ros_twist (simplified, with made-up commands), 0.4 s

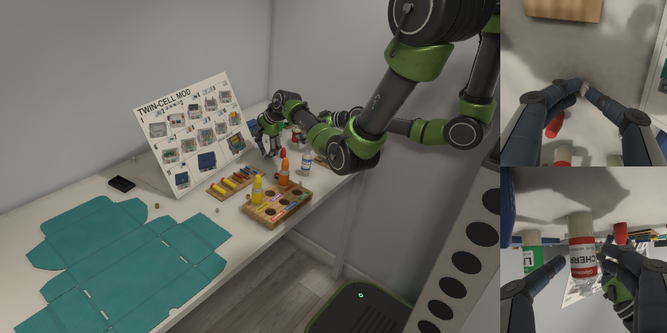R 553 -119 878, 59 69 -42, -76 65 0, 45, tips 0 -31 145, 12 31 146, -12 30 147. L 580 29 844, 0 0 -100, 100 0 0, 7, tips 0 11 145, 12 -10 147, -12 -16 146. Base. Camera -121 891 1545, 55 -61 -57, -73 -69 3

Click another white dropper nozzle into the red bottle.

right_twist: {linear: {x: 0.000, y: 0.001, z: 0.000}, angular: {x: 0.02, y: 0.03, z: -0.01}}
right_gripper: {position: 0.031}
right_thumb: {thumb_x: 0.000, thumb_y: 0.013, thumb_z: 0.000}
right_index: {index_x: 0.000, index_y: -0.008, index_z: 0.000}
right_middle: {middle_x: 0.000, middle_y: -0.017, middle_z: 0.000}
left_twist: {linear: {x: 0.000, y: 0.004, z: 0.095}, angular: {x: -0.81, y: 0.14, z: 0.81}}
left_gripper: {position: 0.000}
left_thumb: {thumb_x: 0.000, thumb_y: 0.000, thumb_z: 0.000}
left_index: {index_x: 0.000, index_y: 0.000, index_z: 0.000}
left_middle: {middle_x: 0.000, middle_y: 0.000, middle_z: 0.000}
cmd_vel: {linear: {x: 0.000, y: 0.000}, angular: {z: 0.000}}
